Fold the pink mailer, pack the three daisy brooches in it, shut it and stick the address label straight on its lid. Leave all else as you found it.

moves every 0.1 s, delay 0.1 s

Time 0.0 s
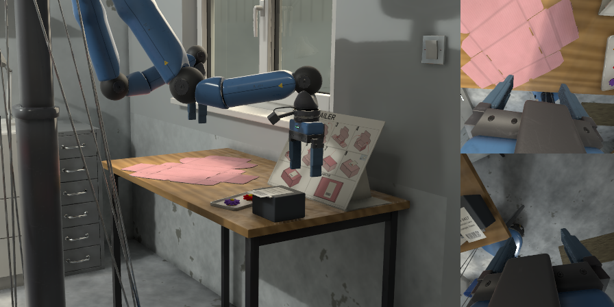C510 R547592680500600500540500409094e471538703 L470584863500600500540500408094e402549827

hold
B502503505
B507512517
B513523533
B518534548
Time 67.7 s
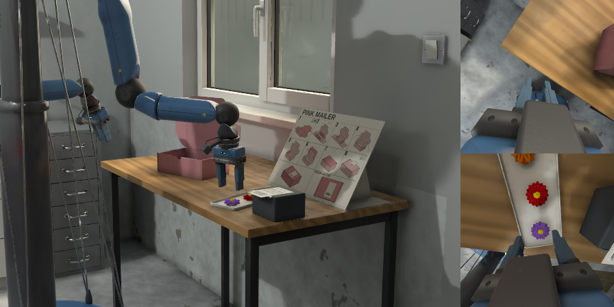C510 R500624770505600507576500436060e421551788 L378609909525590535581500441024e301548839

hold
R501500501
hold
hold
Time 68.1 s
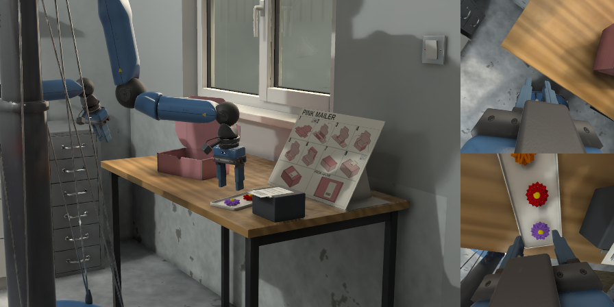C510 R500624770505600507576500436060e421551788 L378609909525590535581500441024e301548839

hold
R501509497
R502517495
R502519496
R501518497
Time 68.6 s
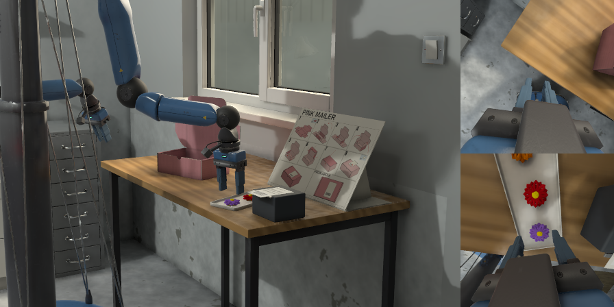C510 R501628769505600507577500436060e423551787 L378609909525590535581500441024e301548839

R500517499
R500514500
R500508500
hold
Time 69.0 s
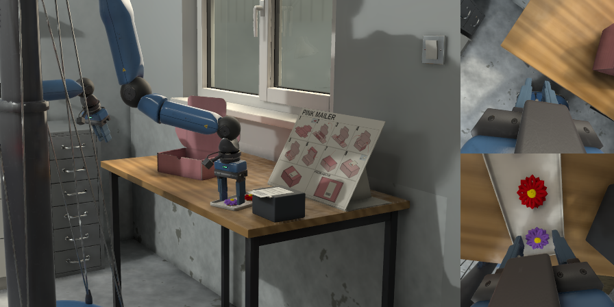C510 R501635768505600507576501436060e426550786 L379609909525590535581500441024e301548839

hold
R499500500500500500460
R500500500500500500460
R500499500500500500460
hold
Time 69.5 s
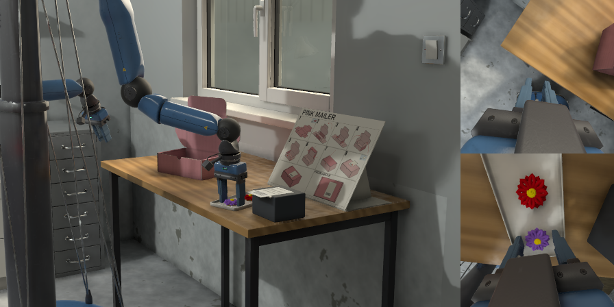C510 R501636768505600507576500436053e426550786 L378609909525590535581500441024e301548839

R500500500500500500460
R500500500500500500490
R500498500500500500490
R500490500500500500490
R500481500
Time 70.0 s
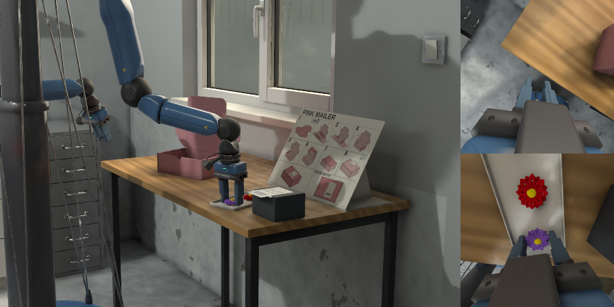C510 R501635768505600507576500436048e425551787 L378609909525590535581500441024e301548839

R499473500
R500471500
R500482500
R500494500
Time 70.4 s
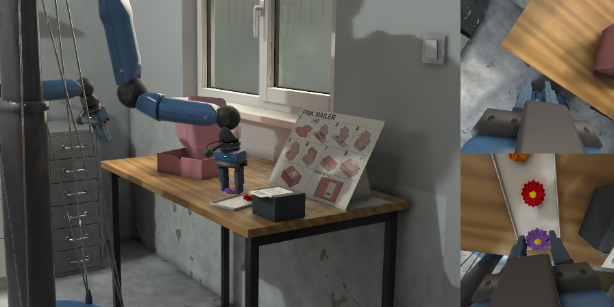C510 R501624768506600507576500436048e423551787 L378609909525590535581500441024e301548839

hold
hold
R500485502
R498471507
